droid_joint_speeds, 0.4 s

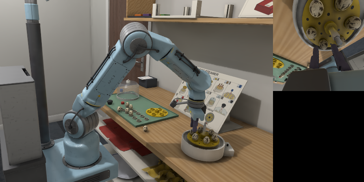R joints 58 29 40 105 -40 63 10, 478 -226 103, 0 0 -100, -57 -82 0, 32. Torso joints 457. Base. Camera -207 -810 514, 53 80 -30, 84 -54 4

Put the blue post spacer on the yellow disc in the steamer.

[0.00, -0.02, 0.00, -0.01, 0.01, 0.03, -0.03, 0.56, 0.091, 0.000, 0.000, 0.000]
